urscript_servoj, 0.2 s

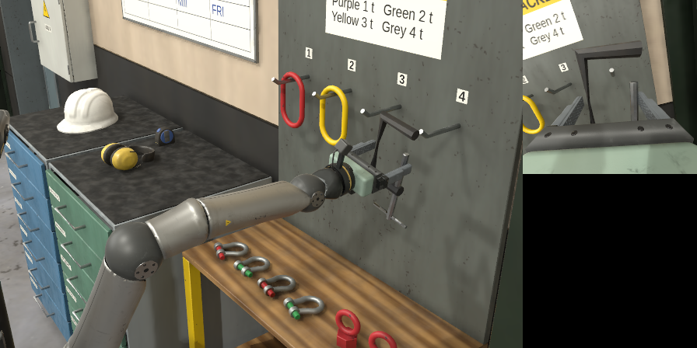R joints 63 21 63 84 -21 -9 13, 722 -139 1369, 100 -1 10, 1 -98 -20, 98. Torso joints 436. Base. Camera -204 -1000 1887, 52 75 -41, 82 -57 -1
servoj([1.1082, 0.3663, 1.1019, 1.4672, -0.3597, -0.1632, 0.2348])
rq_move(27)
set_torso([0.436])
set_base([0.000, 0.000, 0.0000])

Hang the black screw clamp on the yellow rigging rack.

servoj([0.9975, 0.4199, 1.0190, 1.3790, -0.3509, -0.1424, 0.1986])
rq_move(51)
